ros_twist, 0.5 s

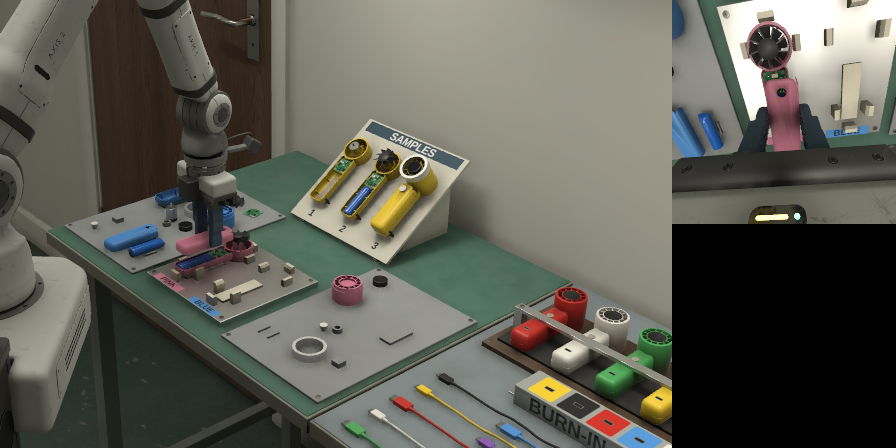R 433 -263 72, 0 0 -100, -79 -62 0, 33. Base. Camera -1230 -451 942, 89 -1 -45, 0 -100 2

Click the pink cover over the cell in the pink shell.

twist: {linear: {x: 0.005, y: 0.010, z: -0.024}, angular: {x: 0.00, y: 0.01, z: 0.09}}
gripper: {position: 0.001}
cmd_vel: {linear: {x: 0.000, y: 0.000}, angular: {z: 0.000}}
